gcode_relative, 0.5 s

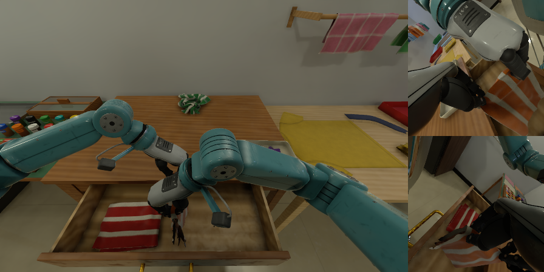R 327 80 922, 0 1 -100, 0 100 1, 0, tips 14 34 124, 21 49 125, 8 49 125. L 421 80 931, 0 -1 -100, 0 100 -1, 0, tips 16 -37 125, 22 -50 126, 4 -47 125. Base. Head 0 42. Camera 176 1 1308, 74 0 -67, 0 -100 0

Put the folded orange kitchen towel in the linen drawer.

T1 G91 G1 X0.2 Y-38.5 Z-21.4 A0.0 B0.0 C0.0 S0.0
T2 G91 G1 X-0.4 Y-38.8 Z-21.7
